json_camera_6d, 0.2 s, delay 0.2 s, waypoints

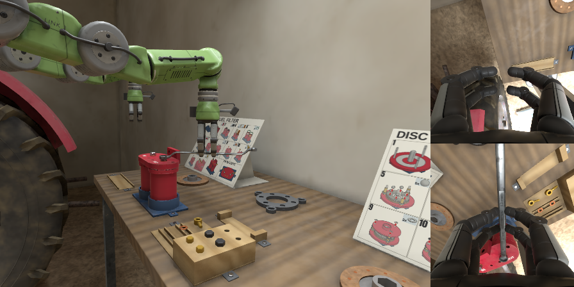R -22 25 765, -1 99 13, -2 13 -99, 6, tips 18 -11 146, 18 11 146, -18 11 145, -18 -11 145. L -368 -95 1180, -2 99 13, 33 13 -93, 15, tips 19 15 131, 18 -16 131, -18 -15 131, -18 16 131. Base. Camera 1109, 2 -99 -14
{"right": {"position": [-0.022, 0.025, 0.765], "rotation": [1.000, 0.012, -0.020, -0.021, 0.134, -0.991], "gripper": 0.006, "thumb": [0.018, -0.011, 0.146], "index": [0.018, 0.011, 0.146], "middle": [-0.018, 0.011, 0.145], "ring": [-0.018, -0.011, 0.145]}, "left": {"position": [-0.368, -0.095, 1.180], "rotation": [0.944, -0.023, 0.329, 0.329, 0.133, -0.935], "gripper": 0.015, "thumb": [0.019, 0.015, 0.131], "index": [0.018, -0.016, 0.131], "middle": [-0.018, -0.015, 0.131], "ring": [-0.018, 0.016, 0.131]}, "base": [0.000, 0.000, 0.000]}

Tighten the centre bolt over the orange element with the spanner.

{"right": {"position": [-0.022, 0.025, 0.765], "rotation": [1.000, 0.006, -0.021, -0.021, 0.132, -0.991], "gripper": 0.000, "thumb": [0.018, 0.016, 0.130], "index": [0.018, -0.028, 0.118], "middle": [-0.018, -0.026, 0.121], "ring": [-0.018, 0.026, 0.120]}, "left": {"position": [-0.368, -0.094, 1.180], "rotation": [0.944, -0.023, 0.329, 0.329, 0.133, -0.935], "gripper": 0.015, "thumb": [0.019, 0.016, 0.131], "index": [0.018, -0.016, 0.131], "middle": [-0.018, -0.015, 0.131], "ring": [-0.018, 0.015, 0.131]}, "base": [0.000, 0.000, 0.000]}
